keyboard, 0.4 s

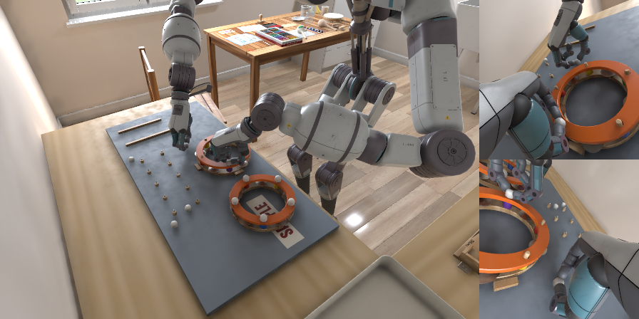R -210 643 842, -1 100 -2, -17 -2 -98, 3, tips 24 40 133, 27 72 135, 8 54 87. L -44 608 701, -3 100 0, 98 3 -18, 3, tips 25 -40 134, 28 -72 136, 9 -55 79. Base. Camera 1428, -1 64 76, 100 1 0

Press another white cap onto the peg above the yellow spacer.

R> d20 r42 s2 x3 middle 0 0 -4 L> r4 thumb 0 9 4 index -1 -9 4
